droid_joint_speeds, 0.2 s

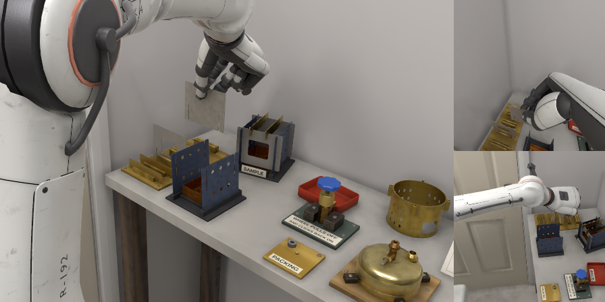R joints -26 6 95 3 38 16, 635 363 196, 1 50 -86, 100 3 3, 0, tips 21 55 176, 34 72 178, 8 73 177, -14 60 79, -31 59 72. Torso joints 270. Base. Camera -27 -287 523, 67 59 -45, 68 -73 5

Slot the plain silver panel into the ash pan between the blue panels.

[0.29, -0.32, 0.29, 0.33, 0.07, -0.50, 1.00, 0.000, 0.000, 0.000, 0.000, 0.000, 0.000, 0.000, 0.000, 0.000, 0.000, 0.000, 0.000, 0.000, 0.000, 0.000, 0.000, 0.000, 0.000, 0.00]
